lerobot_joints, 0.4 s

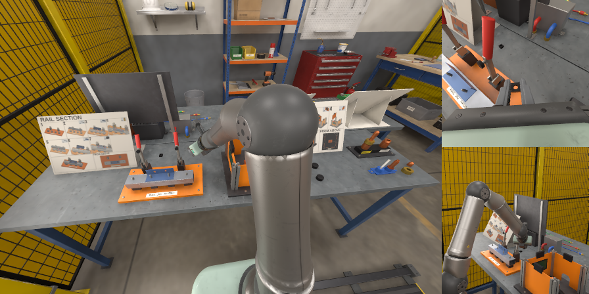R joints -20 17 -8 119 82 22 78, 573 194 156, 53 46 -71, 66 -75 1, 17. Torso joints 460. Base. Camera 15 138 658, 74 -10 -67, -14 -99 0
{"j1.pos": -19.6, "j2.pos": 16.7, "j3.pos": -8.3, "j4.pos": 118.8, "j5.pos": 82.4, "j6.pos": 22.2, "j7.pos": 77.7, "grip.pos": 16, "t1.pos": 459.7, "forward.pos": 0.0, "left.pos": 0.0, "turn_left.pos": 0.0}

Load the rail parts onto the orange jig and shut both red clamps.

{"j1.pos": -29.1, "j2.pos": 9.9, "j3.pos": -2.4, "j4.pos": 125.3, "j5.pos": 93.4, "j6.pos": -1.5, "j7.pos": 88.7, "grip.pos": 9, "t1.pos": 459.6, "forward.pos": 0.0, "left.pos": 0.2, "turn_left.pos": 0.0}
